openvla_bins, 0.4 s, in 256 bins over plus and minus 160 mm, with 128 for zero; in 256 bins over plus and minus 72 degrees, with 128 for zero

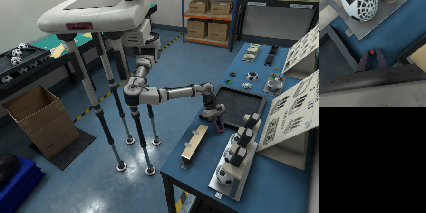R 313 118 1017, 37 92 14, -86 40 -31, 22. Base. Camera 1631, -10 -74 -66

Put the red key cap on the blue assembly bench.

127 122 124 128 128 128 56 128 128 128
